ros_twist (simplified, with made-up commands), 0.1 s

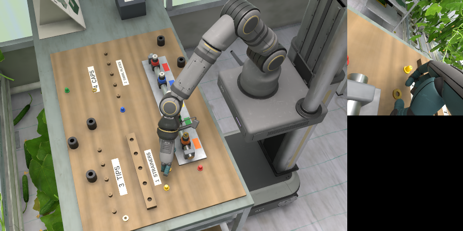R 468 220 25, -1 0 -100, 50 86 -1, 17, tips 14 19 91, 14 60 91, 5 37 62. Base. Camera 626 767 1135, -17 -54 -82, -95 30 0

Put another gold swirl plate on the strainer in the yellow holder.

twist: {linear: {x: 0.002, y: 0.004, z: -0.005}, angular: {x: 0.00, y: 0.00, z: 0.00}}
gripper: {position: 0.017}
thumb: {thumb_x: 0.000, thumb_y: 0.000, thumb_z: 0.000}
index: {index_x: 0.000, index_y: 0.000, index_z: 0.000}
middle: {middle_x: 0.000, middle_y: 0.000, middle_z: 0.000}
cmd_vel: {linear: {x: 0.000, y: 0.000}, angular: {z: 0.00}}
